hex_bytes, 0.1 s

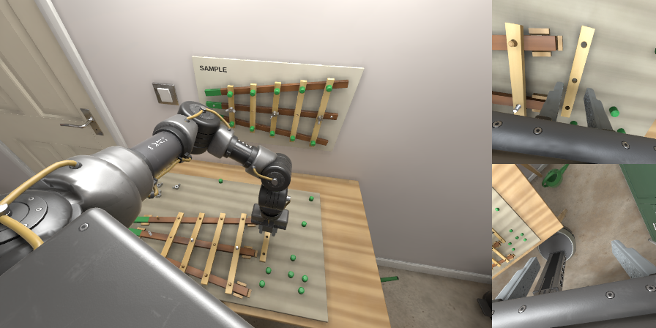R 519 243 65, 0 100 0, 84 0 -54, 110. L 74 712 355, 0 100 0, 97 0 -23, 33. Base. Head 33 47. Camera 781, 0 73 69, 100 0 0

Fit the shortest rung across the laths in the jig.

800800800800800800000803807801800800800B33800800800800800
